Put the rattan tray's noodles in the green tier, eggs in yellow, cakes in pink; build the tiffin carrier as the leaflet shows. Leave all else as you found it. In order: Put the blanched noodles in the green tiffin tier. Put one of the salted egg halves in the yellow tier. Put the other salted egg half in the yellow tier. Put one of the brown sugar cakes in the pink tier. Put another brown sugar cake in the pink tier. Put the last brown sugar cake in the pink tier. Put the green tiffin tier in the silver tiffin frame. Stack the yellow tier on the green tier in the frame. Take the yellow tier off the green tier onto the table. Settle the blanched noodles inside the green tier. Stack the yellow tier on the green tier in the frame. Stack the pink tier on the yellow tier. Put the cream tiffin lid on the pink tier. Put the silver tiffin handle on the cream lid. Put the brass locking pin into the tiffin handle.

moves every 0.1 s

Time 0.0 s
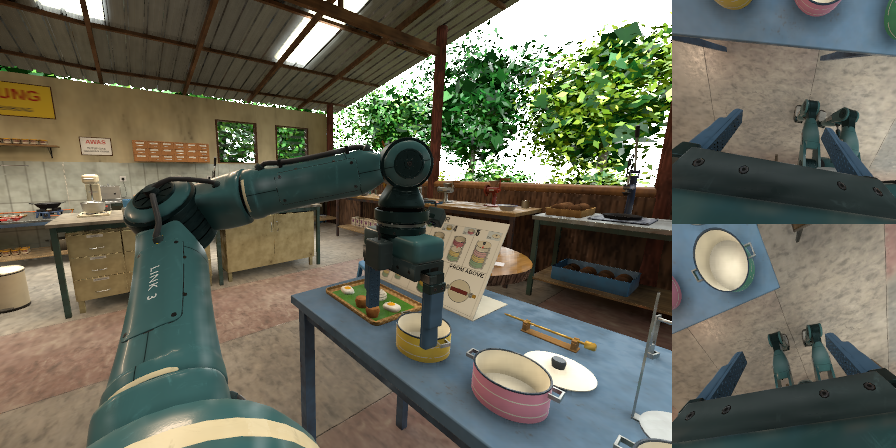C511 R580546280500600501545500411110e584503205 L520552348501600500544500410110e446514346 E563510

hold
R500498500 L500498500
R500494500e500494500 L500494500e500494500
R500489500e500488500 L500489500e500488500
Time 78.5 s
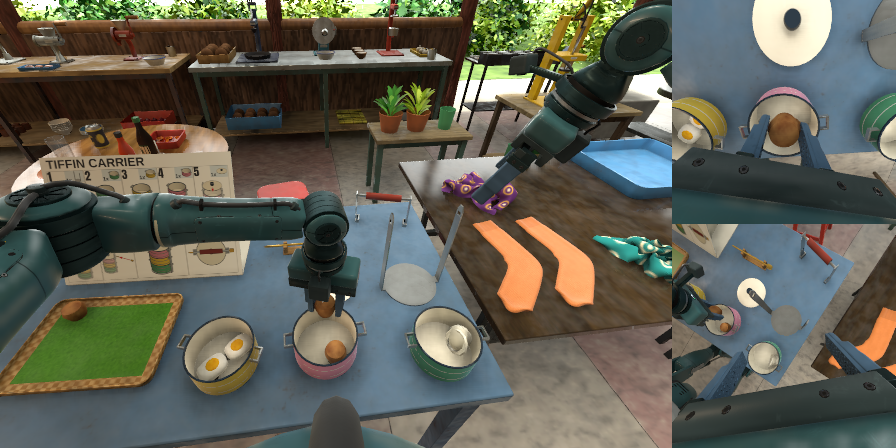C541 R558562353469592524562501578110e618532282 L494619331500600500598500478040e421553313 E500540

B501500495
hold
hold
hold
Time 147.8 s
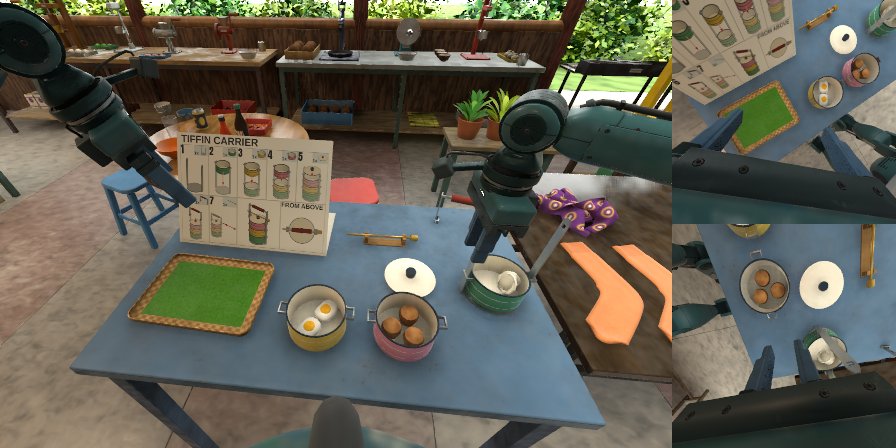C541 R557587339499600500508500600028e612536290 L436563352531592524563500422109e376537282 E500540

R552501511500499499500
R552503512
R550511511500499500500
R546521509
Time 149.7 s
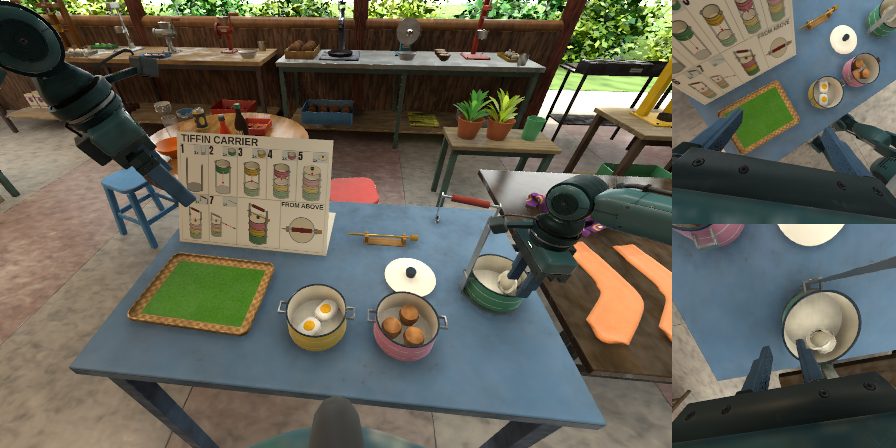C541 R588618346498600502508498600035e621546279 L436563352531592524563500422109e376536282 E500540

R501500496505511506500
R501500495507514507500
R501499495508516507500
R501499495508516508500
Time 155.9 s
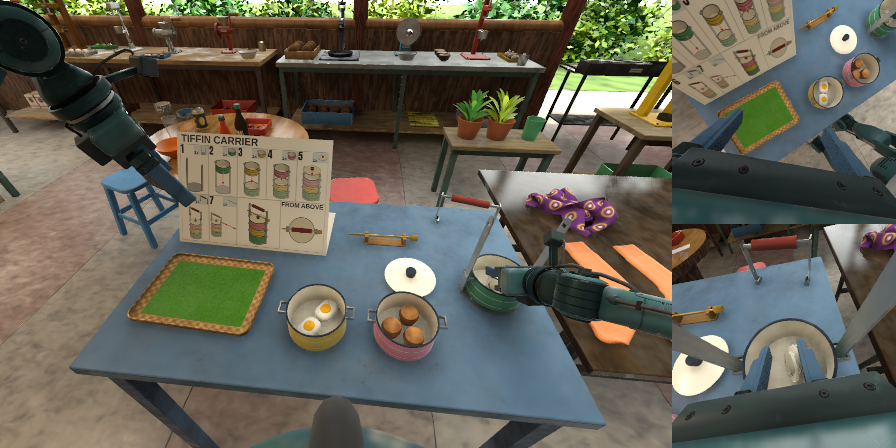C541 R588625364499562578600500502035e626557265 L436563352531592524563500422109e376536282 E500540

R490503499
R491504499
R494500499
R496494499
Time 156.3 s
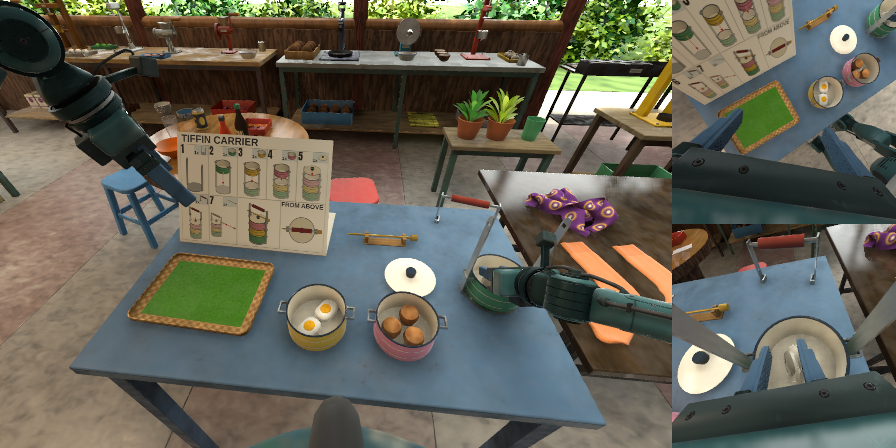C541 R584626364498562579600500502035e625558266 L436563352531592524563500422109e376536282 E500540

R499486500
R501482500
R502488500
hold
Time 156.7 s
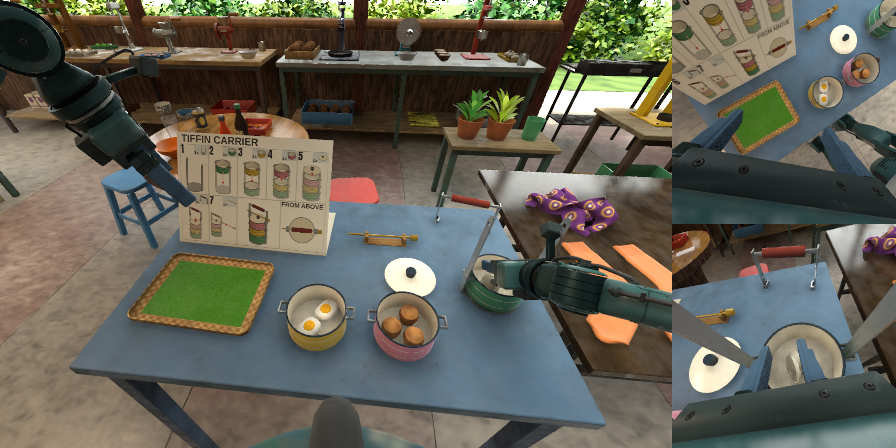C541 R584620364498562578600500502035e626555265 L436563352531592524563500422109e376536282 E500540

hold
hold
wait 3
R501501500497499500515
R502502500494498501500
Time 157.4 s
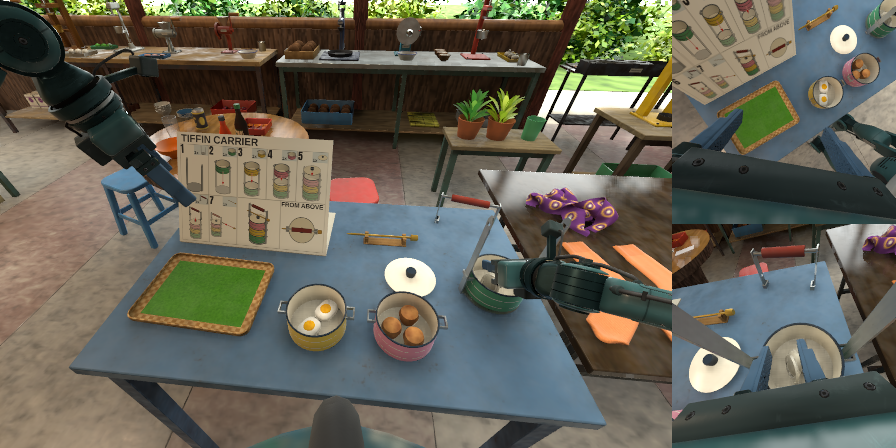C541 R585620363498563577600500503040e626555265 L436563352531592524563500422109e376536282 E500540

R502502500493499501500
R503502500493499501500e499491506
R503503500492499501500
R503502500492499501500
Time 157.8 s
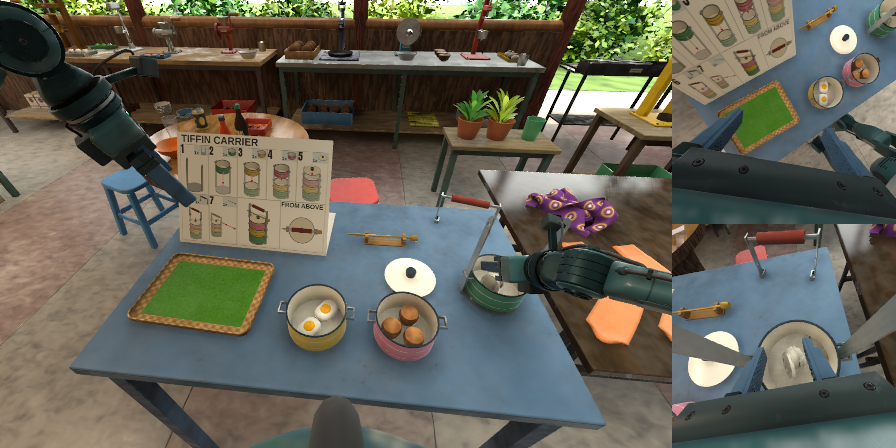C541 R586621363495572570600502505050e626552267 L436563352531592524563500422109e376537282 E500540

R502502500492498501500
R502502500493498501500
R503502500493499501500
R503502499492499501500
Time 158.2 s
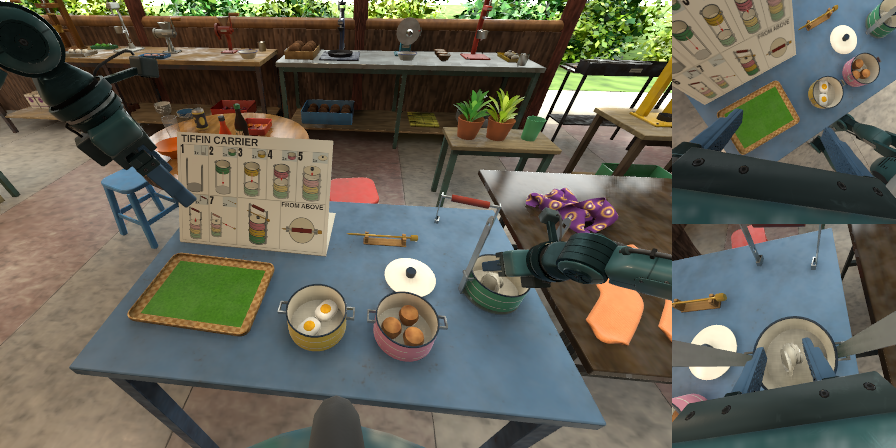C541 R587622363493579561600504507050e625550269 L436563352531592524563500422109e376537282 E500540

R503502499492498501500
R502503500493498501500
R502510500495499500500
R501516500497500500500
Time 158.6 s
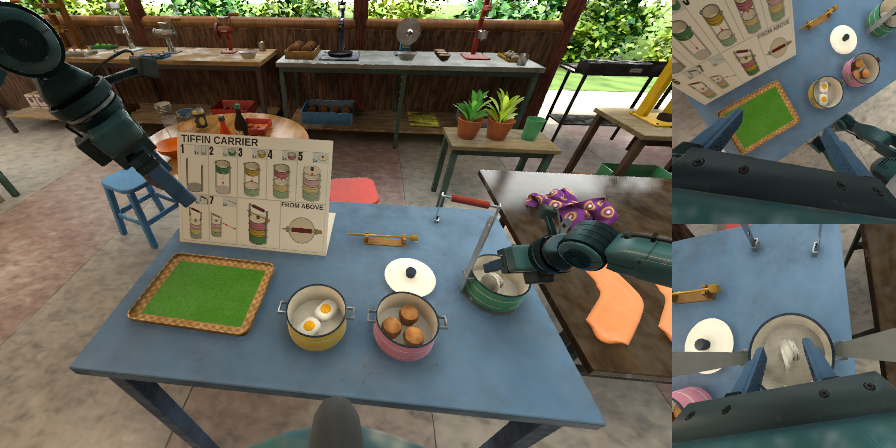C541 R588624363490585553599506509050e624550272 L436563352531592524563500422109e376537282 E500540

R500520499
R500521499
R500517500
R501512500
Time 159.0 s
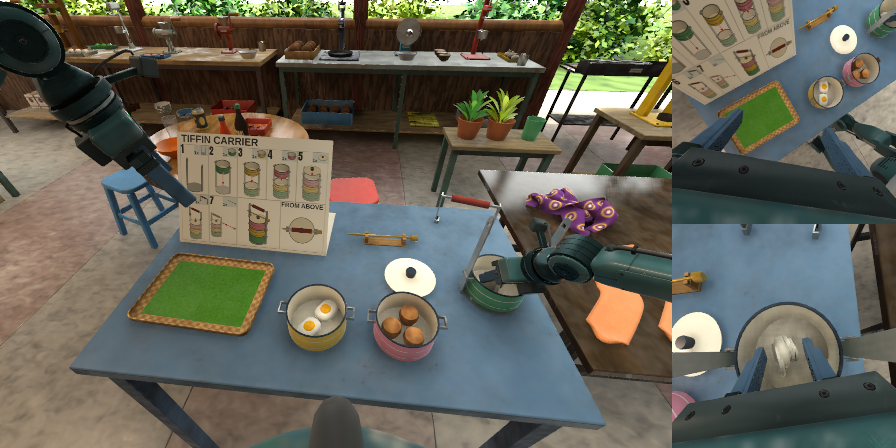C541 R588633363490585552599506508050e623553274 L436563352531592524563500422109e376537282 E500540

R500506500
hold
hold
R500500500
R500500500500500500473
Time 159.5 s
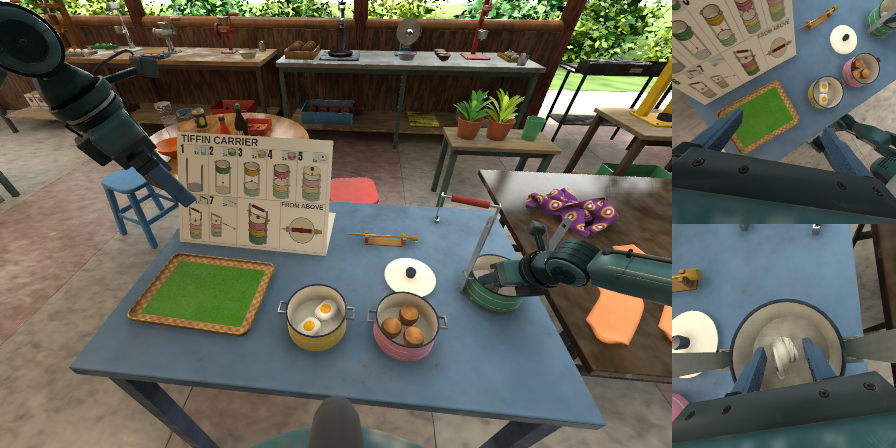C541 R588634363490585552599506508050e622553274 L436563352531592524563500422109e376537282 E500540

hold
hold
hold
hold
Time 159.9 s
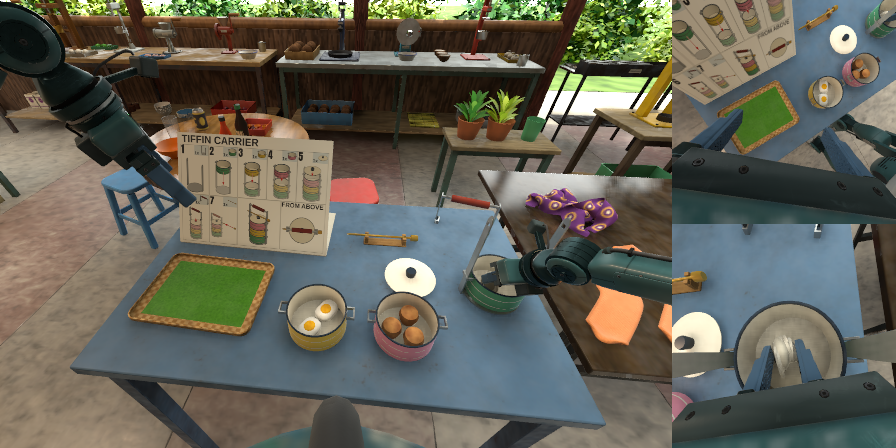C541 R587633364490585552599507509030e623553275 L437563352531592524563500422109e376537282 E500540

R502505499
hold
R502505499499500499492
hold
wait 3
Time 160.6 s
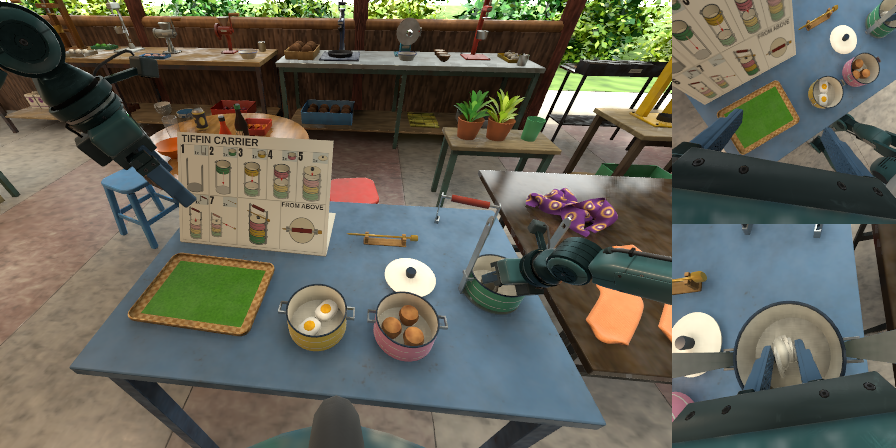C541 R587633363489585552599507509030e623553274 L436563352531592524563500422109e376537282 E500540

R501498500
R501492502500499498500
R501493502500495495504
R500496502501492493505
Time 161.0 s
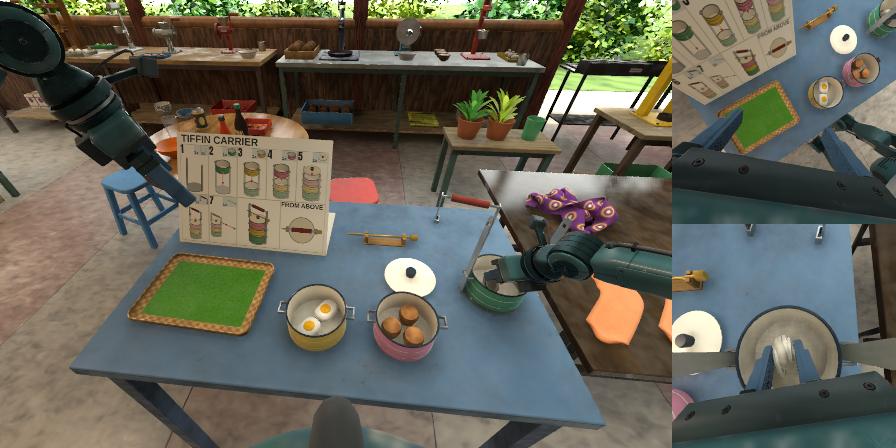C541 R588631364491585551599502513027e623552274 L436563352531592524563500422109e376537282 E500540

R500498502502489491500
R500500502502487490500
R501500502502486489500e498496505
R501500501502486489500
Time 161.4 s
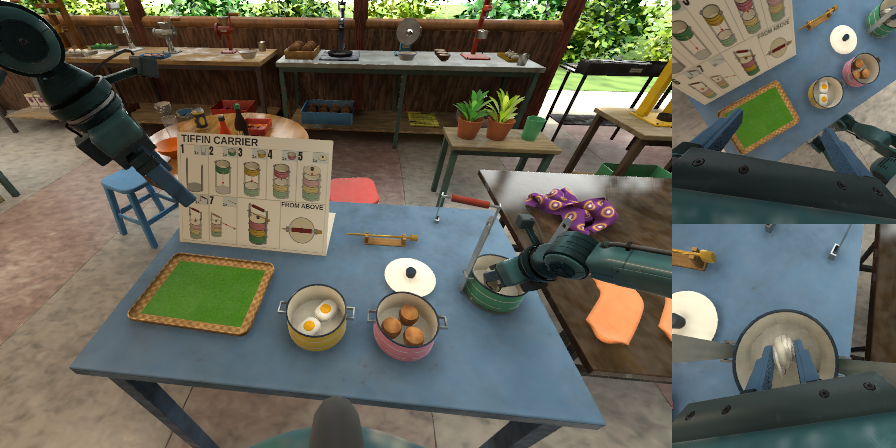C541 R588631365494585553594486532027e622551275 L436563352531592524563500422109e376536282 E500540

R501500501502486488500
R501500501502486488500
R502501502502486488500
R501501502502487489500
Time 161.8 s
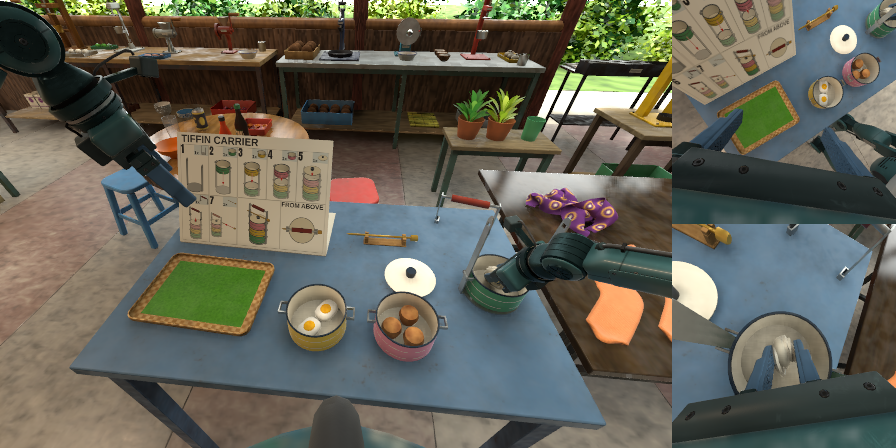C541 R588630365497583555581470550027e622550276 L436563352531592524563500422109e376536282 E500540

R501502502502487489500
R501502502501486488500
R501502501501486488500
R502502501502486488500
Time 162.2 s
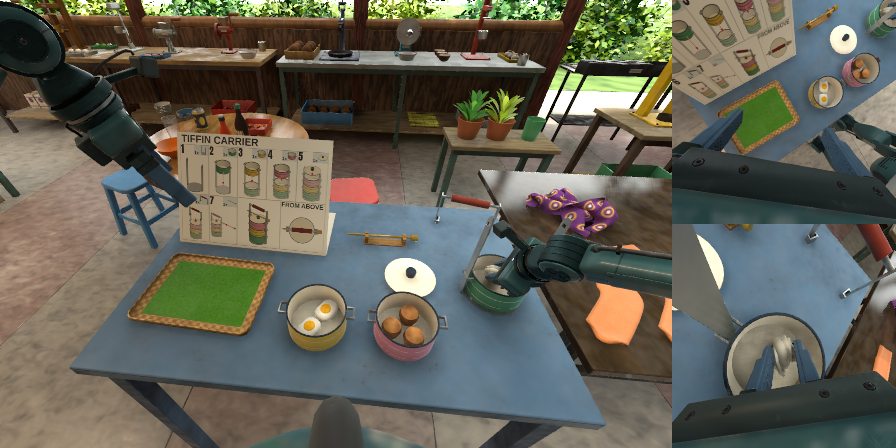C541 R588630366500582558563455564027e622550277 L436563352531592524563500422109e376537282 E500540

R502502502502486488500
R501502502501486489500
R501502502501486489500
R501502502502486488500e498497504
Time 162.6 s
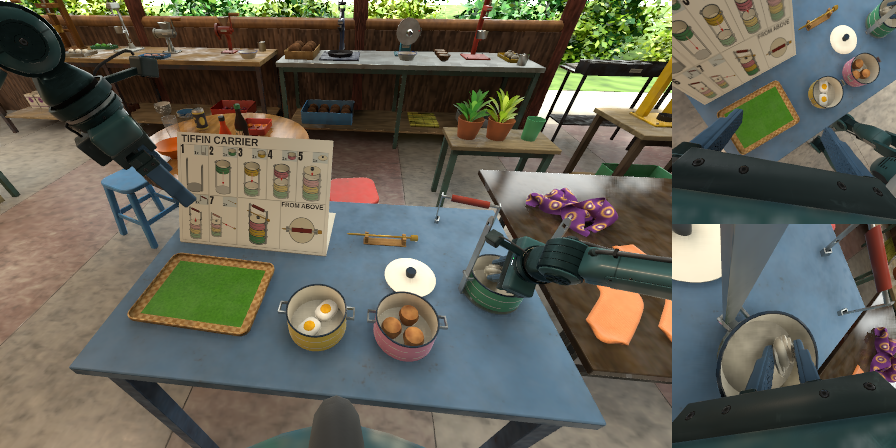C541 R589630367501580560539444573027e621550277 L436563352531592524563500422109e376537282 E500540

R501502502502486488500
R501502502502486489500
R501501502502487489500
R501501501501488490500
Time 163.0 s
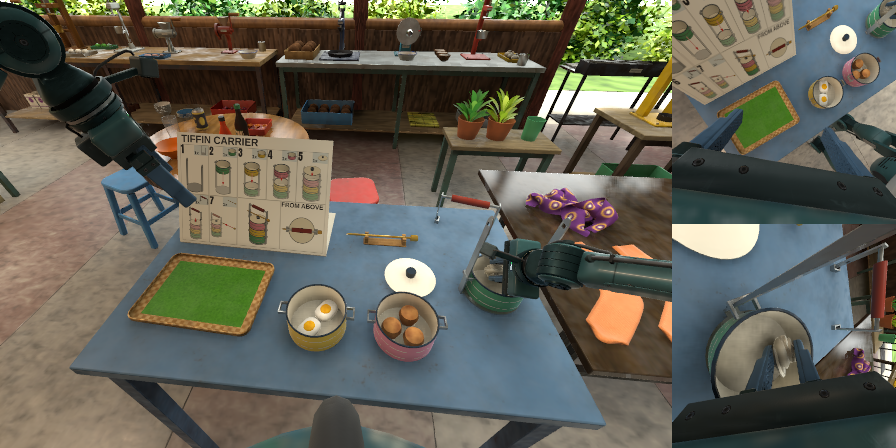C541 R589631368502577563514437577027e621549278 L436563352531592524563500422109e376537282 E500540

R500501501501490492500
R500500502501493494500
hold
hold
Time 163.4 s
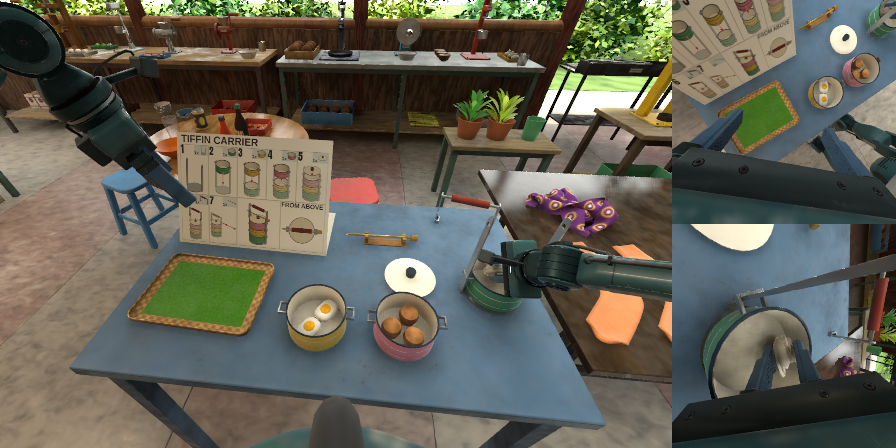C541 R589631368502577564503436577027e621548279 L436563352531592524563500422109e376537282 E500540

hold
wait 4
R499501500502499500500
R498502500503499500500
R498502499503500500500
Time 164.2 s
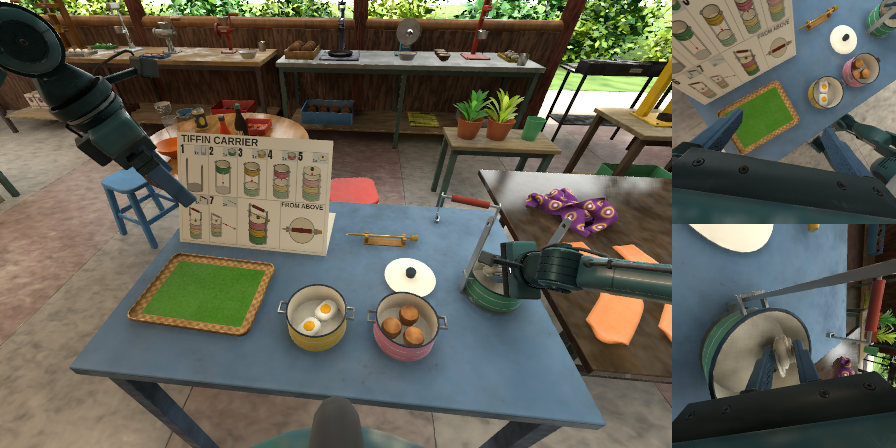C541 R589631368502575566502434575027e621549278 L436563352531592524563500422109e376537282 E500540

R498503499503500500500
R498504499502500500500
R498506499501500500500
R499508500
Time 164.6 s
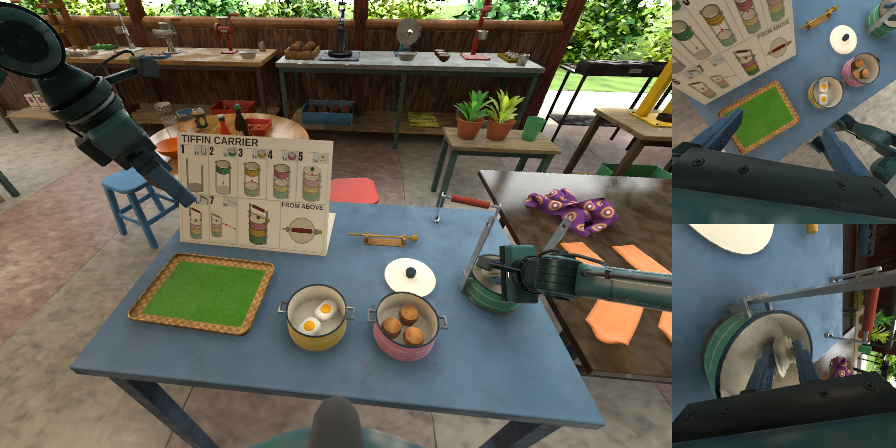C541 R588631368503572569502431572027e621551277 L436563352531592524563500422109e376537282 E500540

R500508500
R500508500
R501508500
R501508500
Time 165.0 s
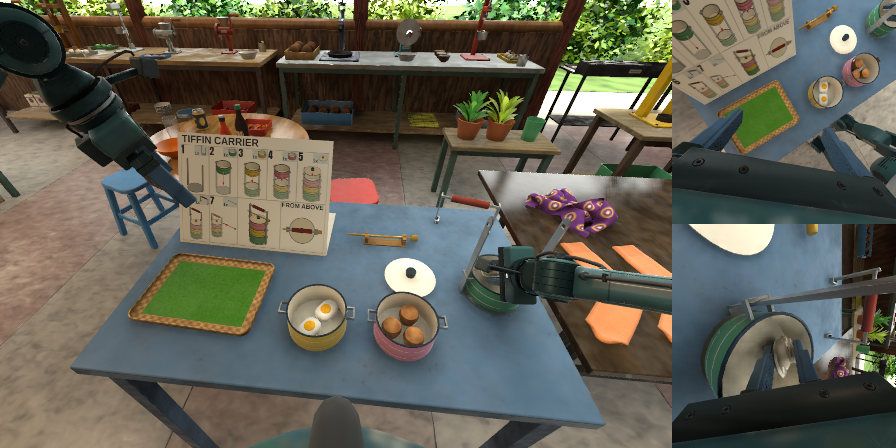C541 R588632369503572570502430572026e621552278 L437563352531592524563500422109e376537282 E500540

hold
R501507500
R501504500
R501501500498500501511
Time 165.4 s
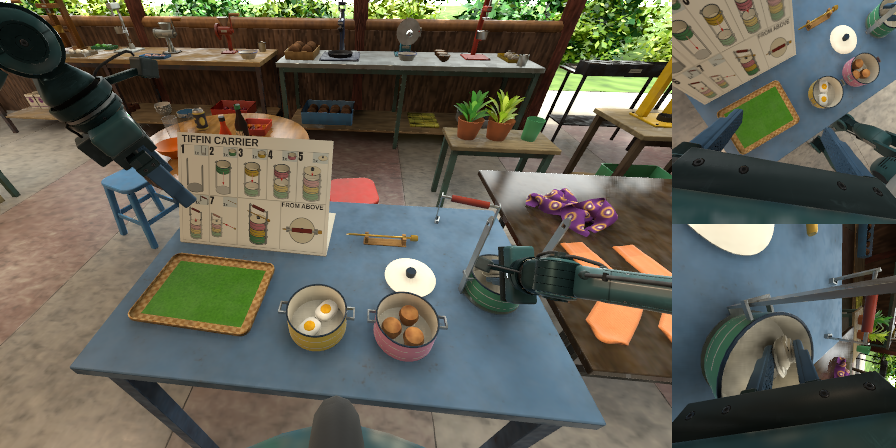C541 R588632368502572569502431572026e621551277 L436563352531592524563500422109e376537282 E500540

hold
hold
R500499500500500500500
R500499499
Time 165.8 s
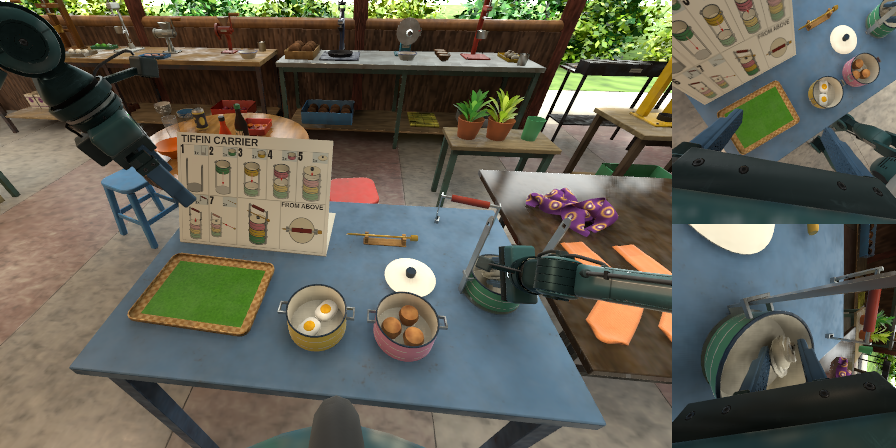C541 R588632368502573569502431573037e621551277 L436563352531592524563500422109e376537282 E500540

R500496496
R499493493
R500491493
R500492492
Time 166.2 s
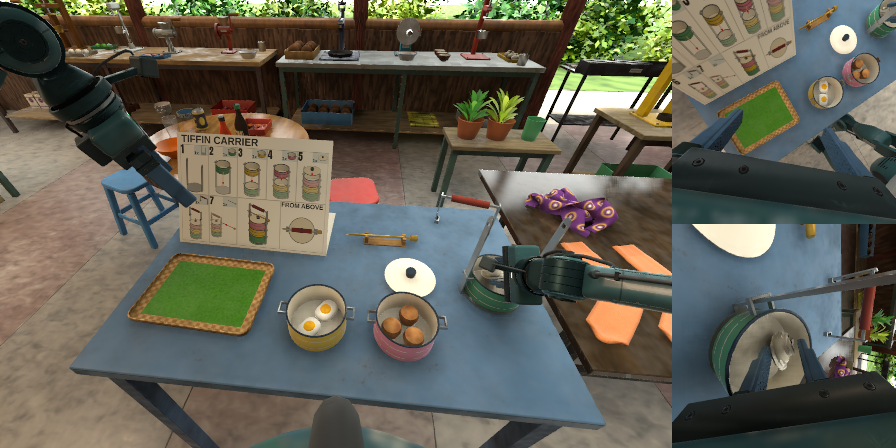C541 R588629365502573569502431573037e623550275 L436563352531592524563500422109e376537282 E500540

R500492492
R499492493
R500492493
R500492492
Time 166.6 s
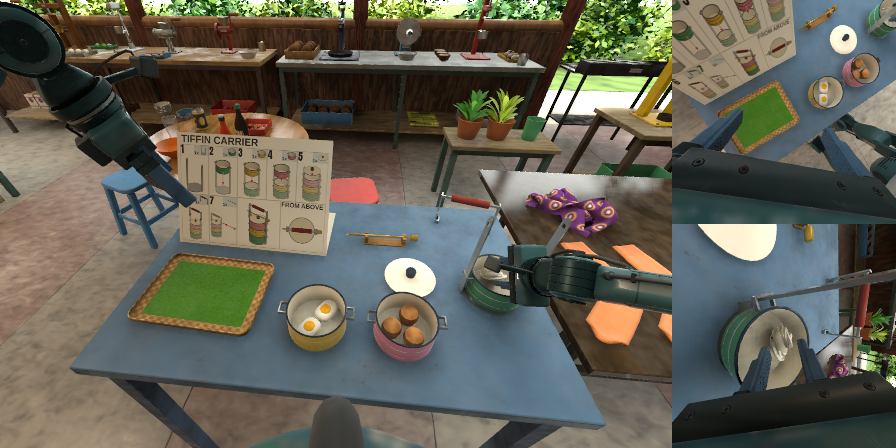C541 R588625362502573569502431573037e625548272 L436563352531592524563500422109e376537282 E500540

R500491492
R499492493
R500496496
hold
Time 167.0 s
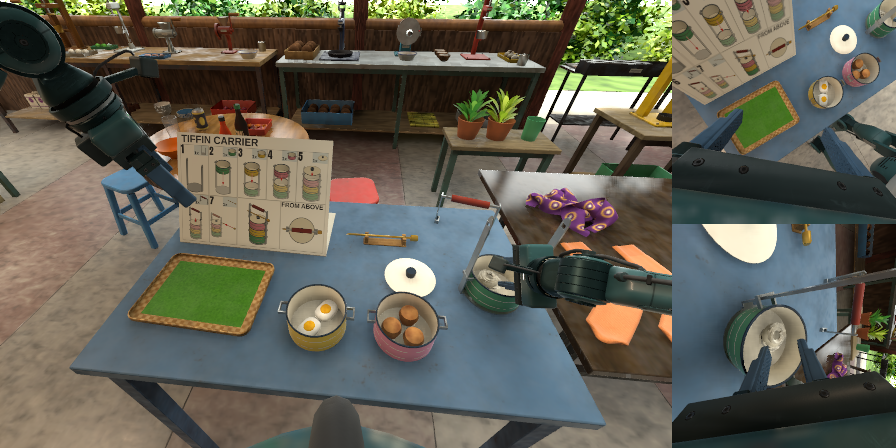C541 R588623360502573569502431573037e626547268 L436563352531592524563500422109e376537282 E500540

R500500500
hold
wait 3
R499492492
R497484484500500500490
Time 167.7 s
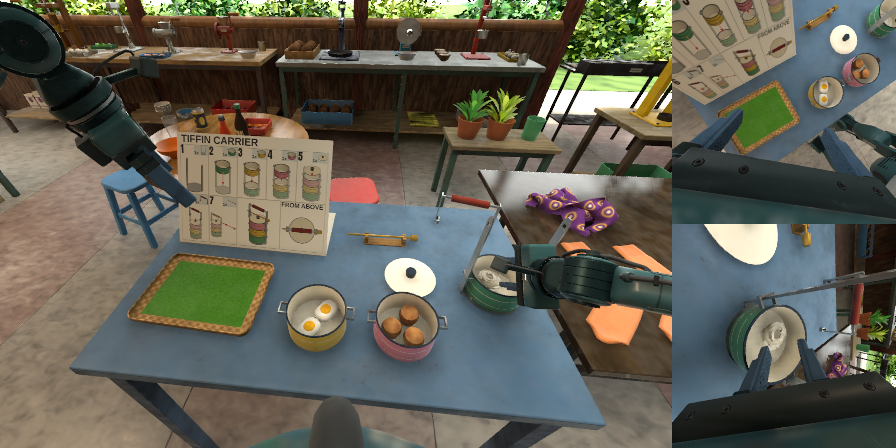C541 R587621358502573569502431573037e627547267 L436563352531592524563500422109e376537281 E500540

R485481478497501500500
R471484477494501500500e500493502
R458492480491500501500e493492519
R450499485489500501500e486496533
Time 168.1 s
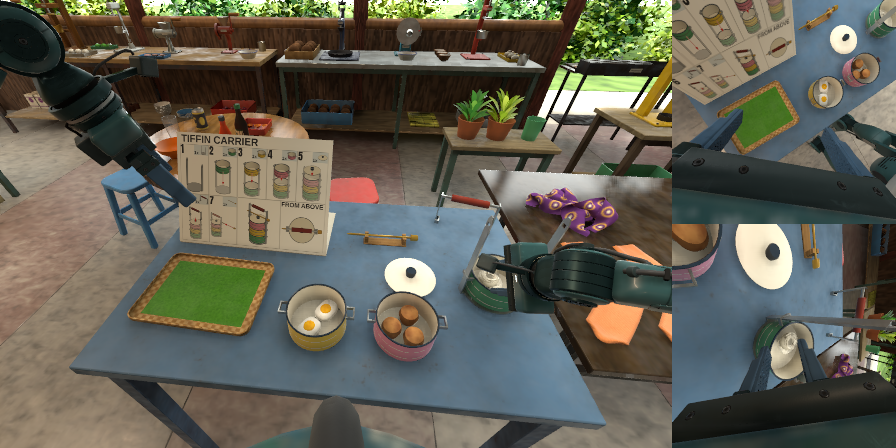C541 R574615348502579561503439579033e627544267 L436563352531592524563500422109e376537282 E500540

R447502487489501501500e481499540
R446503486489501501500e475500543
R447502486489501501500e471499543
R447502486488501501500e468498542
